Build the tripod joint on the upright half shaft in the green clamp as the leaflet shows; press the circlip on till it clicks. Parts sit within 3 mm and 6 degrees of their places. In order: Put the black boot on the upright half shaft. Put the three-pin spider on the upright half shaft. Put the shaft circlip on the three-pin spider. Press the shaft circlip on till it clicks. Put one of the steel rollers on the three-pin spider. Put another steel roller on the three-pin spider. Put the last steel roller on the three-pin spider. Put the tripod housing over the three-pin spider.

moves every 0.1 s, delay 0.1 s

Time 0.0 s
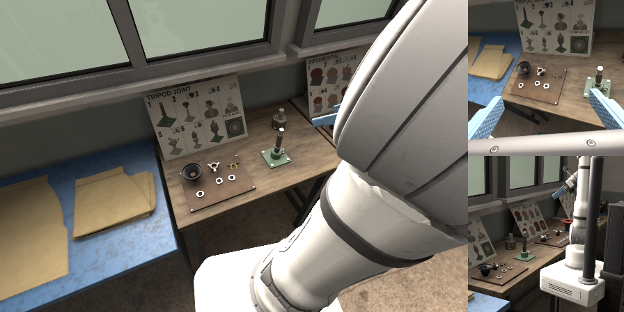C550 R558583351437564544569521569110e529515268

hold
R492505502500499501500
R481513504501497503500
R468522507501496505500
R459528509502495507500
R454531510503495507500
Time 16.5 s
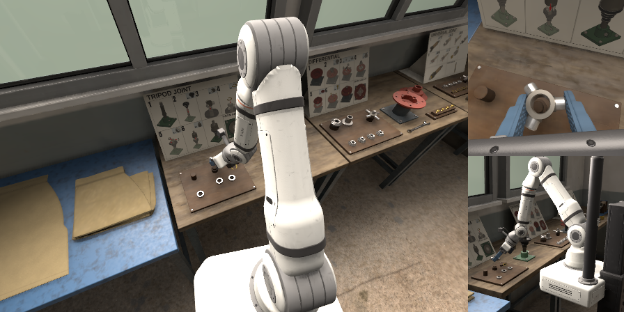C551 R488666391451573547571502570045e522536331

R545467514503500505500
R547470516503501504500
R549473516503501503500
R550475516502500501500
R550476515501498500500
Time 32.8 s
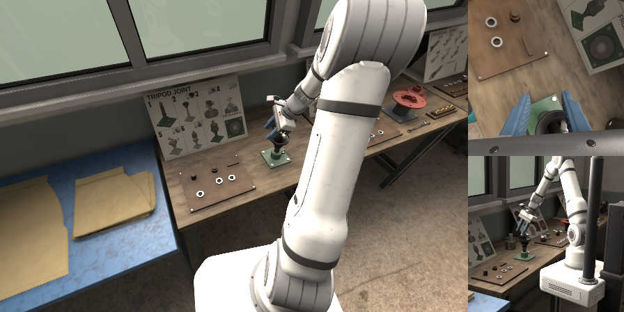C550 R530645396453586519500478598039e543529320

R460528474496517517500
R462529474495517514500
R464530475495516511500
R465531475494514507500
R466532475493512504500
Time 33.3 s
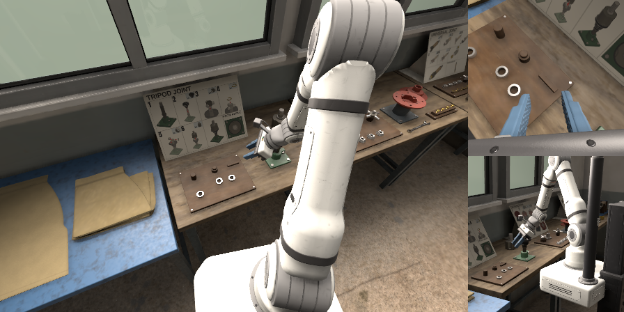C550 R511660383441576528531489594039e540532326

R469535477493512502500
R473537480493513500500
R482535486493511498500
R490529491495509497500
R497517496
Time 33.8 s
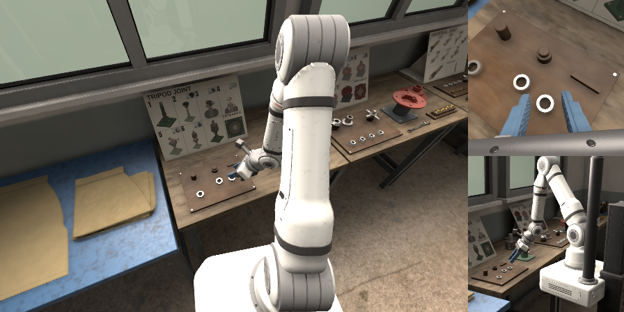C551 R500677375448580530549499587039e531540336

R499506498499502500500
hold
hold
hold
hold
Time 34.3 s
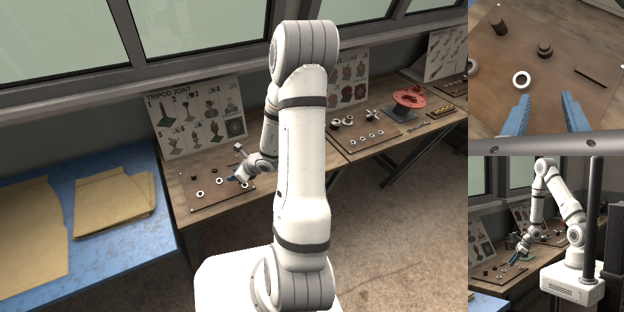C550 R499679374448580530550500586039e530541338

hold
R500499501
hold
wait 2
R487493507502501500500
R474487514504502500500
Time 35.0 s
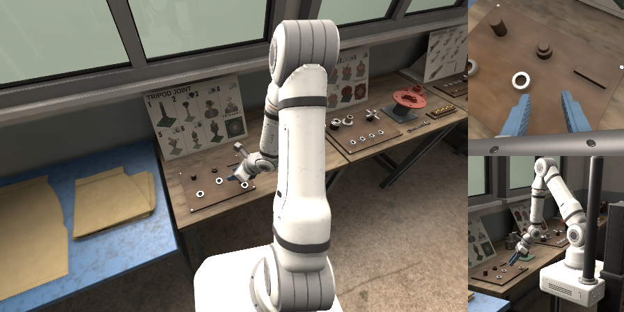C551 R498678375448580531551499586039e528540337

R461485522504510501500
R459489524503518501500
R468500520499521501500
R481510512497519501500
R493510505497512501500
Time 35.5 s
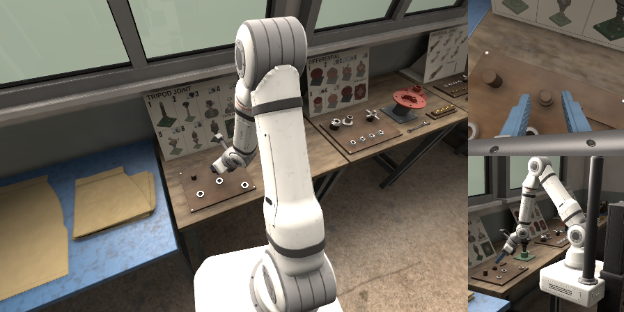C550 R481676386458579546573499568039e514540334

hold
R500500500500501500500
hold
R500500500
R504496495
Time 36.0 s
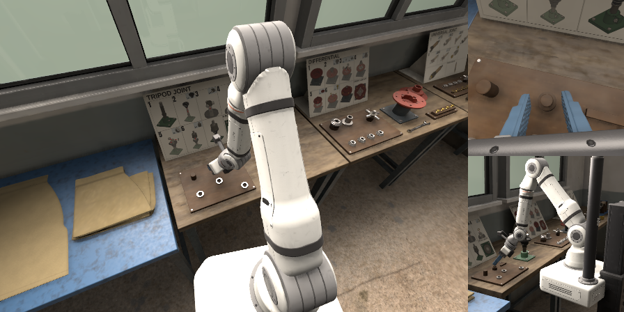C551 R481677386459579546575500567039e512541334

R512490487
R520483479
R526478471
R526478470
R522481475
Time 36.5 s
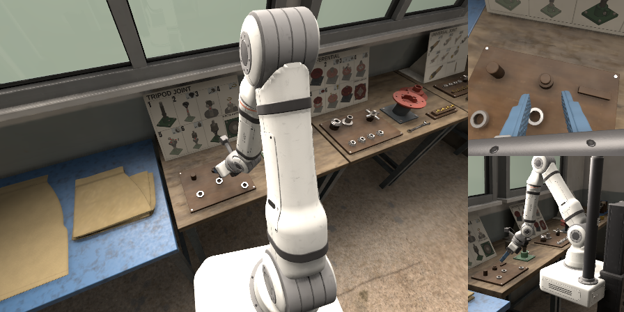C550 R491669375459579546575499567039e519532325

R514488484
R507495493
hold
hold
hold
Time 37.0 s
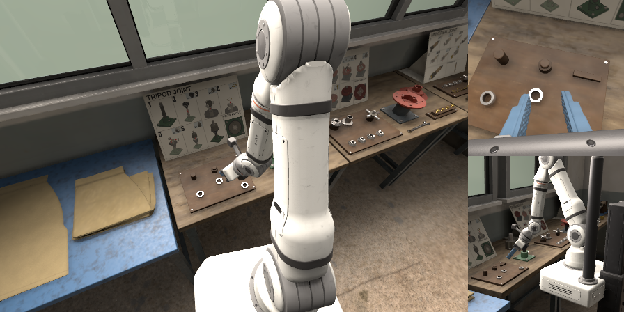C550 R495666371459579546575500567039e523529321

R510506496499495499500
R522513492498488498500
R533520489498479498500
R536522488499473499500
R533520488499476500500
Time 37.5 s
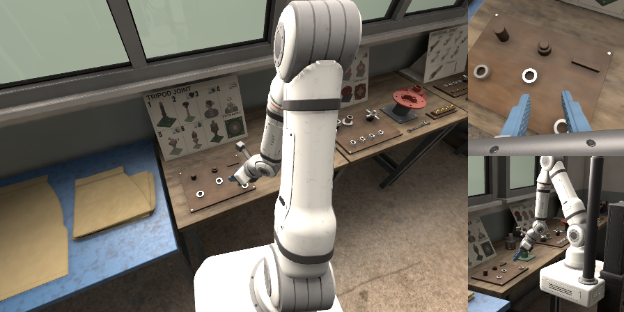C550 R506672367451581533555499583039e534534329

R527515490499483500500
R515509493499491500500
hold
hold
hold
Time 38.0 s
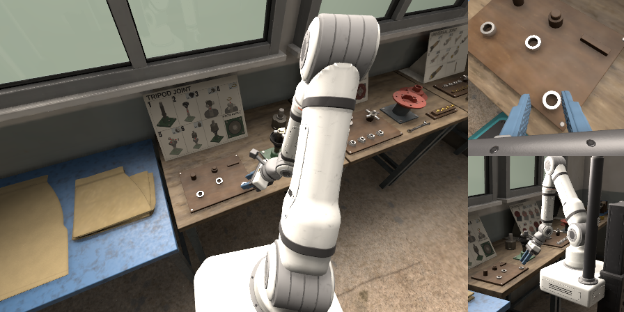C550 R513677364446581524541500591039e542538333

hold
R498509505
R496518509501501500500
R496521508
R497517504
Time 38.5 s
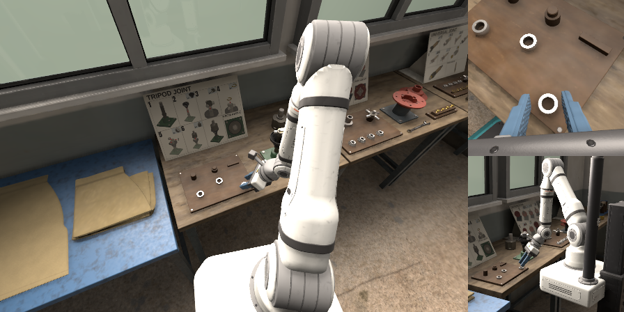C551 R512683366447581525542500591039e541543339

R498509501
hold
hold
R500499499500500500461
hold
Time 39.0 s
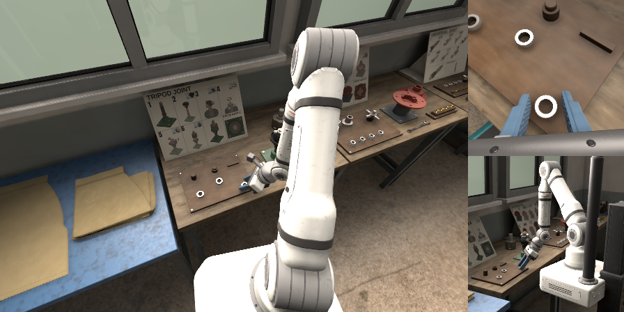C550 R511685367447581525542499591036e541545342

R500500500
hold
hold
hold
R501491501501498496500
R502481502503496491500
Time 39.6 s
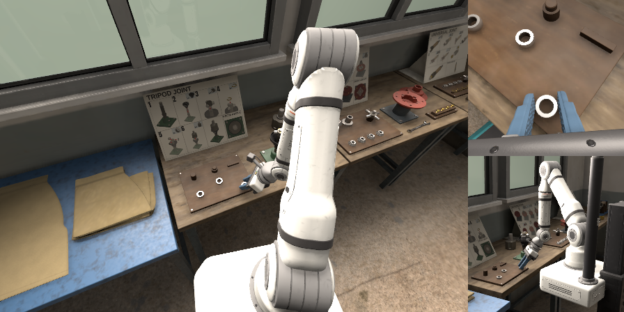C551 R512683367449582525540497591029e540544340

R505474506507492482500
R508473510509489475500
R511473517510488470500
R512472521509489468500
R514471526507490467500
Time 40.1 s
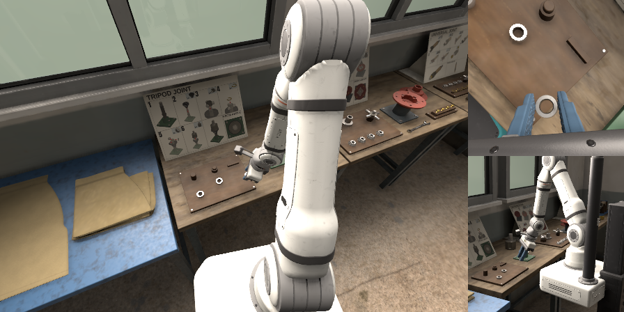C550 R516671373480593531518472594029e529529322

R516469532506492467500
R518467538504495467500
R519466541502499467500
R519465542500502467500
R520466542497505468500
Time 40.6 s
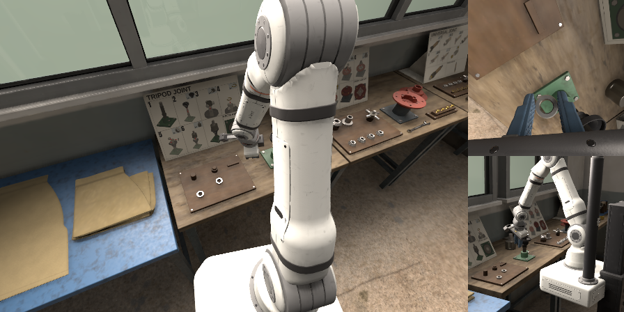C550 R525654391531588536493465593029e520527317

R521469540493509470500
R522474536489512471500
R522482529485515473500
R521490521483517476500
R518499511484516482500
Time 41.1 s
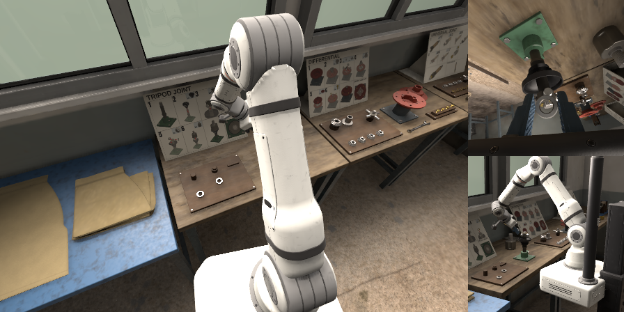C550 R535642407573568507501487599029e512541335

R514505503486512488500
R509505499492507493500
hold
hold
R500500500
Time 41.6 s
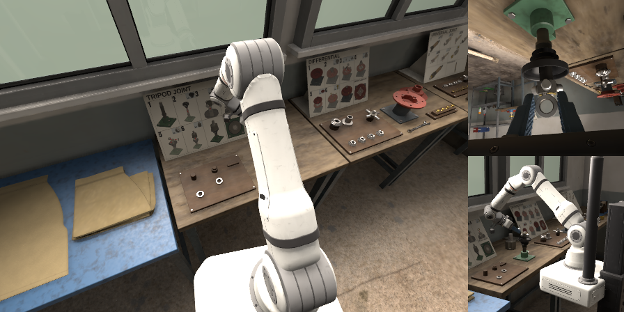C550 R539644408580559490512499599029e511550344

hold
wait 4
R501500500
hold
hold
hold
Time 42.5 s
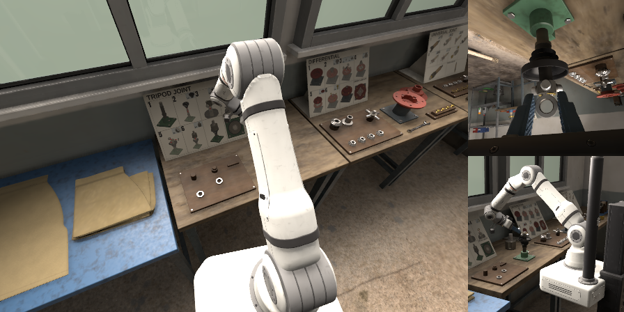C550 R539644408580559491512499599029e511550344

R499509500
R500518500
R502522500
R505518500500499501500
R504510499
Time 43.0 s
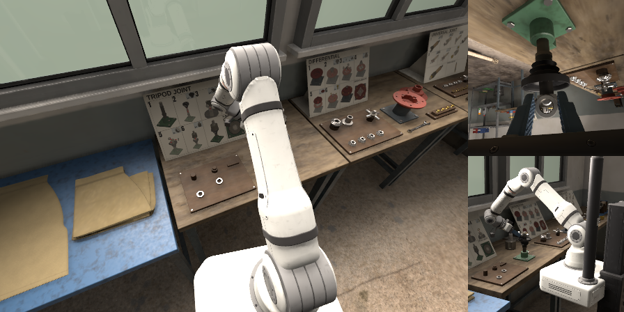C551 R540651408580559491512500599029e511554347

R502503499
hold
hold
R502500500500501499500
R504500500
R506500500
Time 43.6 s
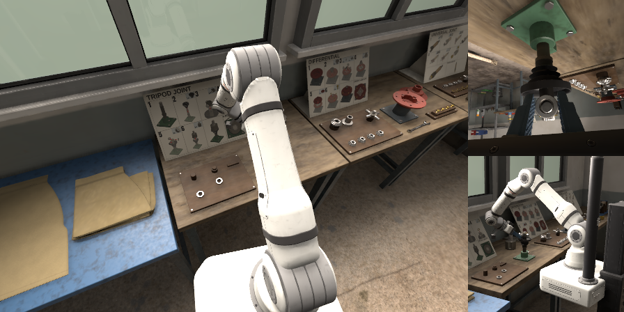C550 R541652408580559491512499599029e511555348

R507499499
R507499498
R507499499
R505500499
hold
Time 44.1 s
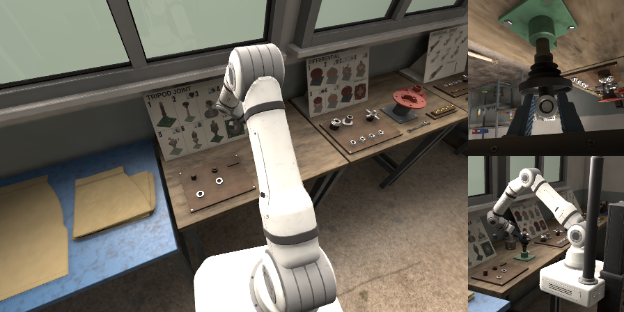C550 R544652408580559490512499599029e513554347

hold
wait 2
R500499500500500500512
hold
hold
R500500500
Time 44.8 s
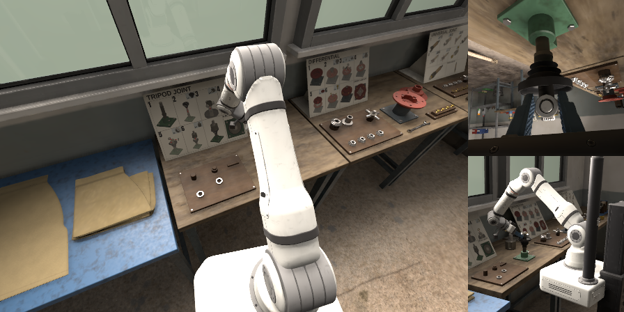C550 R544652407580559490512499599041e513554347

hold
hold
R490493501501499501500
R479487501502498502500
R467488494507492507500
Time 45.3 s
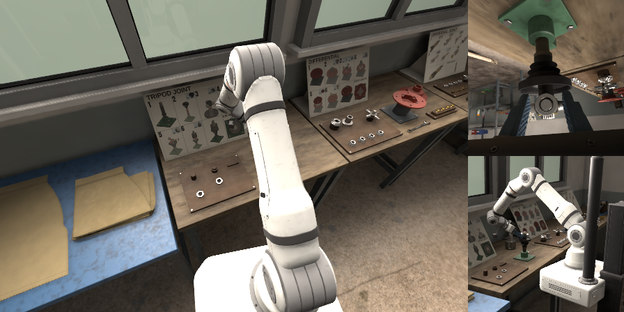C551 R540650408580560492511498599041e511552345

R461497484511487513500
R458505474511484517500
R458512469509485519500
R457518468509486522500
R456519468510488526500
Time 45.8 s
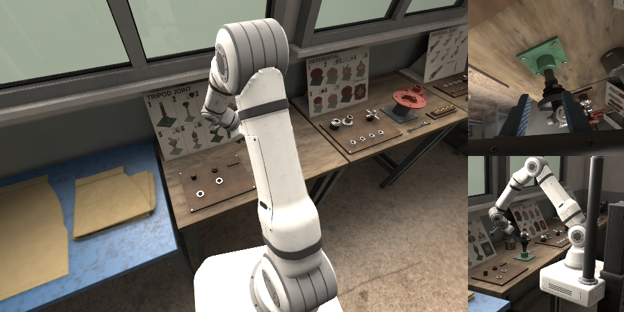C551 R520653396558578522490480598041e508536327

R456518467508491530500
R456517467506493533500
R457517467504496534500
R459515467502498533500
R469511476499499524500
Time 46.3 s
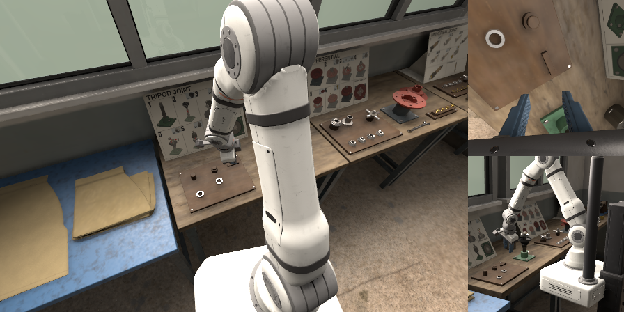C550 R496662378503593536496464593041e512527314

R481507486498499514500
R489505492498499508500
R491505491499499507500
R491505490499500507500
R490505490498500507500
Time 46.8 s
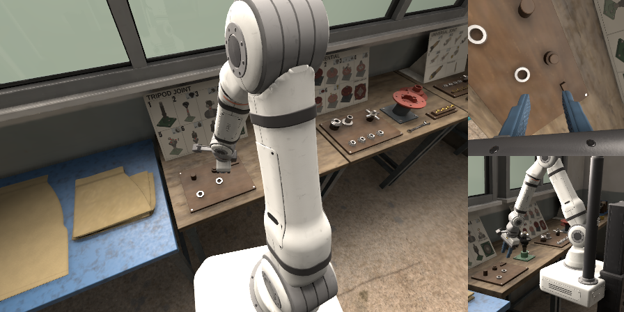C550 R490664374491594534500466594041e513527314

R490504493499500506500
R491503494499500506500
R487505489498500509500
R475511477494499516500
R464518467489500522500
